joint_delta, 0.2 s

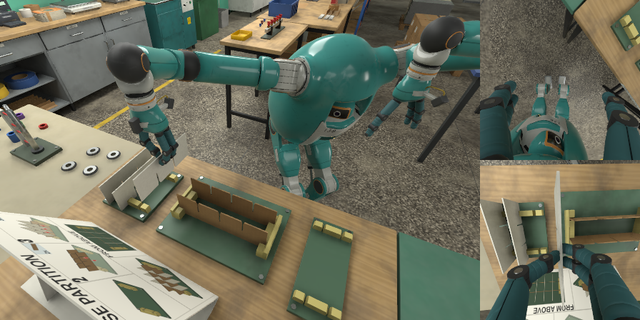R joints -44 84 89 79 98 -110 -67, 258 -677 192, 5 5 -100, 70 71 7, 0, tips 0 -6 144, 12 7 146, -12 7 146. L joints 139 37 -69 101 -64 97 8, 367 -55 223, 0 0 -100, 0 -100 0, 126, tips 0 75 145, 12 -74 147, -12 -74 147. Torso joints 365. Base. Camera 744 -642 602, -69 25 -68, 33 94 2

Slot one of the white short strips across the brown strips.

R518529489552527511587501t500527482i500478488m500477487 B500500500
